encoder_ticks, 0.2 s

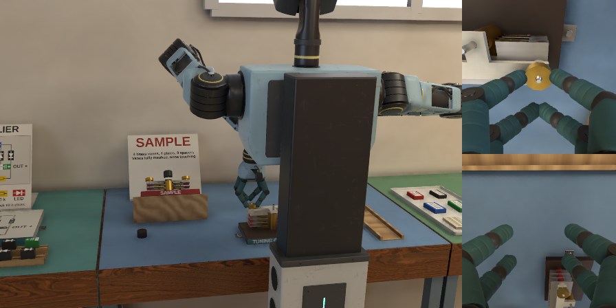R joints 61 76 -78 133 -104 78 56, 344 -241 158, 0 9 -100, -100 -1 0, 50, tips 18 -33 131, 19 33 131, -19 33 131, -19 -33 131. L joints 108 14 -136 127 -107 49 -155, 307 68 97, 9 0 -100, -2 100 0, 20, tips 20 17 130, 19 -19 131, -19 -5 126, -19 5 126. Torso joints 758. Base. Camera -1187 435 666, 95 -19 -26, -19 -98 2
2739,2916,1164,3559,870,2941,2686,50,18,-33,131,19,33,131,-19,33,131,-19,-33,131,3277,2209,504,3493,828,2605,287,20,20,17,130,19,-19,131,-19,-5,126,-19,5,126,758,0,0,2048

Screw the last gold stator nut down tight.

2739,2916,1164,3560,870,2941,2686,50,18,-33,131,19,33,131,-19,33,131,-19,-33,131,3277,2208,504,3491,830,2605,297,4,19,-6,119,18,17,110,-19,16,114,-19,-15,113,758,0,0,2048
